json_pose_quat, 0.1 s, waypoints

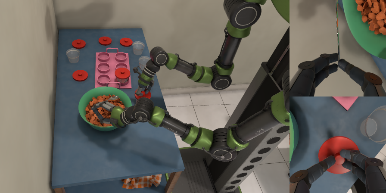R 423 -246 869, 0 -13 -99, -76 -64 8, 9, tips 0 -13 143, 12 13 146, -12 15 145. L 666 -87 959, 77 -61 -20, 9 42 -90, 0, tips 0 8 144, 12 -5 146, -12 -5 146. Base. Camera 674 610 1839, -20 -64 -75, -98 18 11
{"right": {"position": [0.423, -0.246, 0.869], "rotation": [0.060, 0.906, -0.418, 0.030], "gripper": 0.009, "thumb": [0.000, -0.013, 0.143], "index": [0.012, 0.013, 0.146], "middle": [-0.012, 0.015, 0.145]}, "left": {"position": [0.666, -0.087, 0.959], "rotation": [0.381, -0.193, 0.751, -0.503], "gripper": 0.000, "thumb": [0.000, 0.008, 0.144], "index": [0.012, -0.005, 0.146], "middle": [-0.012, -0.005, 0.146]}, "base": [0.000, 0.000, 0.000]}

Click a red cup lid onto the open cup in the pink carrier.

{"right": {"position": [0.424, -0.248, 0.864], "rotation": [0.020, 0.907, -0.421, 0.011], "gripper": 0.000, "thumb": [0.000, 0.012, 0.130], "index": [0.012, -0.009, 0.135], "middle": [-0.012, -0.007, 0.135]}, "left": {"rotation": [0.381, -0.193, 0.753, -0.501], "thumb": [0.000, -0.015, 0.130], "index": [0.012, 0.018, 0.132], "middle": [-0.012, 0.019, 0.131]}}
